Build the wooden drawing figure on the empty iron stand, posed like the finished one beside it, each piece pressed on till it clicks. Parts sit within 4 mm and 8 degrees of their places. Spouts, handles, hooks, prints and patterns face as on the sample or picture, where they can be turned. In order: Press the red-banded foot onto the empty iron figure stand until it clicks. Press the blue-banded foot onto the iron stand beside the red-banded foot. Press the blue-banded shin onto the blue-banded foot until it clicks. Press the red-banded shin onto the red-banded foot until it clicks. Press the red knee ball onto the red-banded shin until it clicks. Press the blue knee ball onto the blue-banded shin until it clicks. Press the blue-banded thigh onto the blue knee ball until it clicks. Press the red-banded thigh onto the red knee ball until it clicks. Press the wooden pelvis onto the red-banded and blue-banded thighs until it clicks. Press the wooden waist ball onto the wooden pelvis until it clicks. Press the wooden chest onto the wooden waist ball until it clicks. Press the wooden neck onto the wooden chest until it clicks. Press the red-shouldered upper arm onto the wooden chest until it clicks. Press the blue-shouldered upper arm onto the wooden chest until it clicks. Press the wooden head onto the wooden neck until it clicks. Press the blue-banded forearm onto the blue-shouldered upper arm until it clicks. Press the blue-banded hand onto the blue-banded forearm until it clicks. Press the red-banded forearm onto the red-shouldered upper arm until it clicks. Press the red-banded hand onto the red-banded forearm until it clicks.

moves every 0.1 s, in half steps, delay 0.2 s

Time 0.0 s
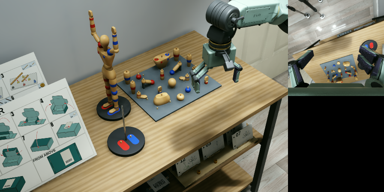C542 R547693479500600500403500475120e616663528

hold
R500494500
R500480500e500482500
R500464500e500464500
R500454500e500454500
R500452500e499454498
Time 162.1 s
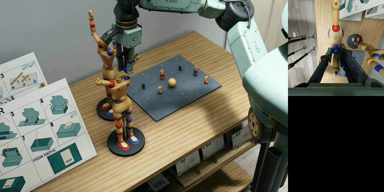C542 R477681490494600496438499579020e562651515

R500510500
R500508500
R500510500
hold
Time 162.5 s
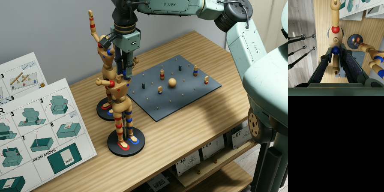C542 R477684489494600496439499579020e562652516

hold
hold
R500508500
R500516498
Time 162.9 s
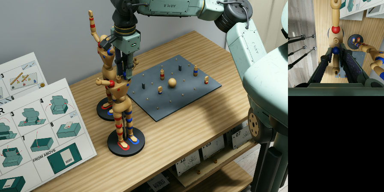C542 R477685489494600496438499579020e562653516

R500516498
R498512500
R498512500500498498500
hold
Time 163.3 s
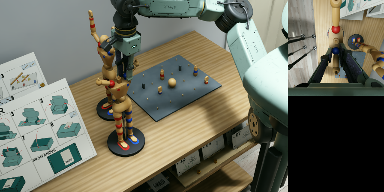C542 R477686489494600497439499579020e563653517

R498504498
R498498498
hold
hold
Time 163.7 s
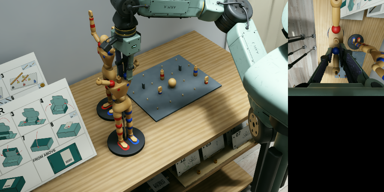C542 R477686489495600497438499578020e562653516

R500498500500500500528
hold
hold
hold
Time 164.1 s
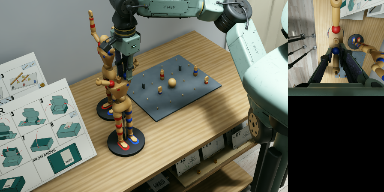C542 R477686489495600497438499578024e562653516

hold
hold
R500496500
R500480500
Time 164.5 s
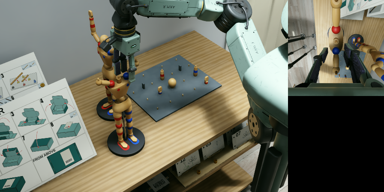C542 R477686489495600497438499578048e562653516

R502462500498500502500
R506444504492500504500
R515436513488500507500
R538456536489500509500
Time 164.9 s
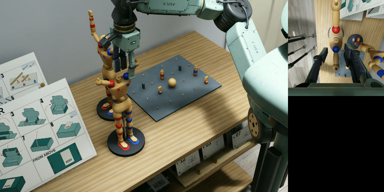C542 R477680489494600495438500578048e562651515

R562486558491502511500
R573510572
R569524572498502504500
R561538572
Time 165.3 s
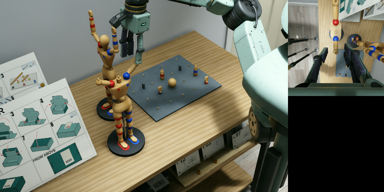C542 R487673499487598488439501579048e577655520

R555546573
R549556575502500500500
R543562574e559534506
R537566572502502500500e556518499
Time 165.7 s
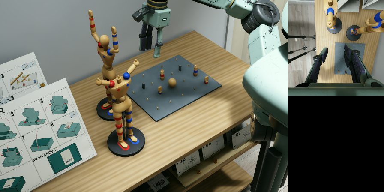C542 R500681515485598488439501579048e591664524

R530568568e548524499
R526574567500502500500
R522576567
R520578565
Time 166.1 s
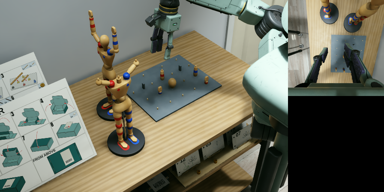C542 R508696530484598489440500580048e601671524

R520580563502502502500
R518584561
R518584557500502500500
R515586551
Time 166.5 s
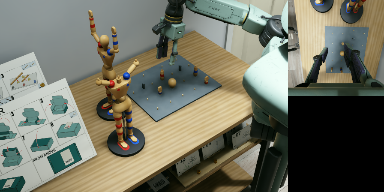C542 R512714545483598489441499581048e605682526

R515584547500502500500
R515578541
R510566529
R505550518
